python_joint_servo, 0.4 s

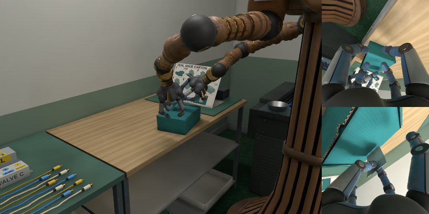R joints 9 68 -108 115 12 -85 93, 581 217 171, 70 29 -65, 60 25 76, 0, tips 0 -5 177, 116 0 177, 0 9 178, -115 0 177. L joints 98 91 -116 127 93 -51 -68, 445 419 170, 13 -38 -92, 3 93 -38, 59, tips 0 40 179, 39 0 179, 0 -39 179, -39 0 179. Torso joints 461. Base. Camera -473 1322 642, 71 -63 -33, -67 -75 -1
right.servo_j([0.153, 1.183, -1.887, 2.001, 0.209, -1.479, 1.632])
right.gripper.move(0.000)
right.move_thumb(0.000, -0.005, 0.177)
right.move_index(0.116, 0.000, 0.177)
right.move_middle(0.000, 0.009, 0.178)
right.move_ring(-0.115, 0.000, 0.177)
left.servo_j([1.704, 1.593, -2.021, 2.215, 1.629, -0.896, -1.182])
left.gripper.move(0.059)
left.move_thumb(0.000, 0.040, 0.179)
left.move_index(0.039, 0.000, 0.179)
left.move_middle(0.000, -0.039, 0.179)
left.move_ring(-0.039, 0.000, 0.179)
torso.move(0.461)
base.move(0.000, 0.000, 0.000)

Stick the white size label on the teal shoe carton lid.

right.servo_j([0.161, 1.143, -1.944, 1.987, 0.143, -1.464, 1.663])
right.move_thumb(0.000, 0.005, 0.170)
right.move_index(0.115, 0.000, 0.177)
right.move_middle(0.000, -0.010, 0.166)
left.servo_j([1.704, 1.594, -2.020, 2.215, 1.630, -0.896, -1.183])
left.move_thumb(0.000, 0.039, 0.179)
